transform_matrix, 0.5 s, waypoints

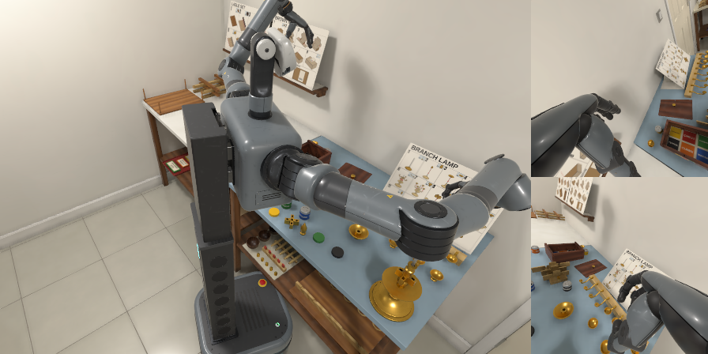R 568 -289 338, -22 22 -95, 64 77 3, 16, tips 17 24 108, 26 69 109, 6 44 75, -13 40 67. L 399 548 586, 0 0 -100, -98 20 0, 96, tips 17 13 122, 29 -106 123, 6 -107 125, -18 -107 121. Base. Camera -199 -720 966, 28 72 -63, 95 -32 5
right matrix: -0.740 0.635 -0.222 0.568 0.598 0.772 0.217 -0.289 0.309 0.028 -0.951 0.338; gripper: 0.016; thumb: 0.017 0.024 0.108; index: 0.026 0.069 0.109; middle: 0.006 0.044 0.075; ring: -0.013 0.040 0.067
left matrix: -0.198 -0.980 0.005 0.399 -0.980 0.198 -0.001 0.548 0.001 -0.005 -1.000 0.586; gripper: 0.096; thumb: 0.017 0.013 0.122; index: 0.029 -0.106 0.123; middle: 0.006 -0.107 0.125; ring: -0.018 -0.107 0.121
base: 0.000 0.000 0.000

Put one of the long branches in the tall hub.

right matrix: -0.251 0.966 -0.067 0.638 0.924 0.259 0.281 -0.223 0.289 0.008 -0.957 0.406; gripper: 0.011; thumb: 0.018 0.028 0.108; index: 0.026 0.064 0.109; middle: 0.006 0.045 0.075
left matrix: -0.198 -0.980 0.003 0.399 -0.980 0.198 -0.002 0.548 0.001 -0.003 -1.000 0.586
